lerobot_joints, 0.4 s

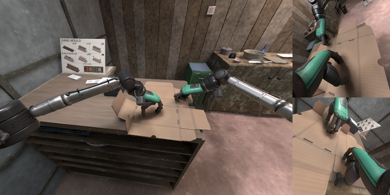R joints 79 39 -72 65 113 -63 -62, 607 -148 14, 4 13 -99, 24 96 13, 31, tips 16 14 108, 16 77 108, 6 43 74, -10 40 66, -21 39 60. L joints 78 38 -75 99 78 -61 -5, 509 25 30, -1 4 -100, -46 88 4, 51, tips 15 -11 124, 23 -76 125, 6 -79 125, -10 -40 66, -21 -39 60. Torso joints 239. Base. Head 6 32. Camera 143 9 422, 77 8 -63, 10 -100 -1
{"right_j1.pos": 78.7, "right_j2.pos": 39.3, "right_j3.pos": -72.4, "right_j4.pos": 65.4, "right_j5.pos": 112.7, "right_j6.pos": -63.3, "right_j7.pos": -62.0, "right_grip.pos": 32, "right_thumb_x.pos": 16.0, "right_thumb_y.pos": 14.4, "right_thumb_z.pos": 107.7, "right_index_x.pos": 16.1, "right_index_y.pos": 77.0, "right_index_z.pos": 107.8, "right_middle_x.pos": 6.2, "right_middle_y.pos": 43.4, "right_middle_z.pos": 74.5, "right_ring_x.pos": -9.5, "right_ring_y.pos": 40.5, "right_ring_z.pos": 65.8, "right_little_x.pos": -21.1, "right_little_y.pos": 39.4, "right_little_z.pos": 59.7, "left_j1.pos": 78.5, "left_j2.pos": 38.2, "left_j3.pos": -74.7, "left_j4.pos": 99.3, "left_j5.pos": 78.1, "left_j6.pos": -61.0, "left_j7.pos": -4.6, "left_grip.pos": 53, "left_thumb_x.pos": 14.9, "left_thumb_y.pos": -11.2, "left_thumb_z.pos": 124.3, "left_index_x.pos": 23.1, "left_index_y.pos": -76.5, "left_index_z.pos": 124.6, "left_middle_x.pos": 6.3, "left_middle_y.pos": -78.6, "left_middle_z.pos": 124.7, "left_ring_x.pos": -9.8, "left_ring_y.pos": -40.4, "left_ring_z.pos": 66.3, "left_little_x.pos": -21.4, "left_little_y.pos": -39.0, "left_little_z.pos": 60.2, "t1.pos": 239.1, "forward.pos": 0.0, "left.pos": 0.0, "turn_left.pos": 0.0, "pan.pos": 5.7, "tilt.pos": 31.6}

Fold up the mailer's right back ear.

{"right_j1.pos": 82.5, "right_j2.pos": 38.0, "right_j3.pos": -74.1, "right_j4.pos": 66.0, "right_j5.pos": 113.5, "right_j6.pos": -63.7, "right_j7.pos": -58.5, "right_grip.pos": 29, "right_thumb_x.pos": 17.0, "right_thumb_y.pos": 17.4, "right_thumb_z.pos": 106.7, "right_index_x.pos": 15.6, "right_index_y.pos": 76.8, "right_index_z.pos": 107.6, "right_middle_x.pos": 6.2, "right_middle_y.pos": 43.4, "right_middle_z.pos": 73.7, "right_ring_x.pos": -9.5, "right_ring_y.pos": 40.5, "right_ring_z.pos": 65.8, "right_little_x.pos": -20.6, "right_little_y.pos": 39.4, "right_little_z.pos": 59.0, "left_j1.pos": 78.0, "left_j2.pos": 36.9, "left_j3.pos": -76.2, "left_j4.pos": 97.4, "left_j5.pos": 77.6, "left_j6.pos": -61.8, "left_j7.pos": -5.1, "left_grip.pos": 69, "left_thumb_x.pos": 15.1, "left_thumb_y.pos": -11.5, "left_thumb_z.pos": 124.2, "left_index_x.pos": 25.2, "left_index_y.pos": -95.5, "left_index_z.pos": 125.7, "left_middle_x.pos": 6.3, "left_middle_y.pos": -89.7, "left_middle_z.pos": 126.7, "left_ring_x.pos": -9.9, "left_ring_y.pos": -39.9, "left_ring_z.pos": 65.8, "left_little_x.pos": -21.1, "left_little_y.pos": -39.0, "left_little_z.pos": 60.4, "t1.pos": 238.4, "forward.pos": 0.0, "left.pos": -0.1, "turn_left.pos": 0.0, "pan.pos": 5.6, "tilt.pos": 31.6}
